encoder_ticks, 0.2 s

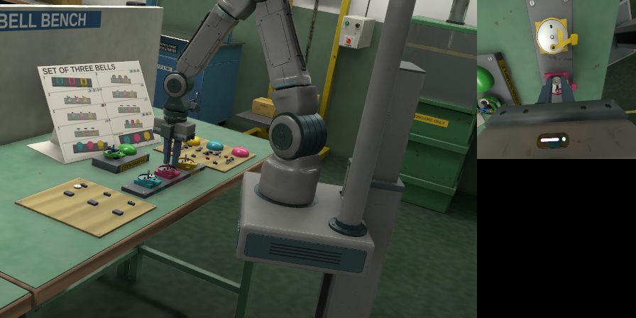R joints 45 23 20 132 -17 29 -76, 378 -168 47, -2 0 -100, -91 42 2, 17. Torso joints 483. Base. Camera 226 1330 595, -2 -95 -32, -99 -3 15
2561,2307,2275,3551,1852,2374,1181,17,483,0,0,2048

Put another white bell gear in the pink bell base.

2558,2312,2271,3551,1847,2367,1186,10,483,0,0,2048
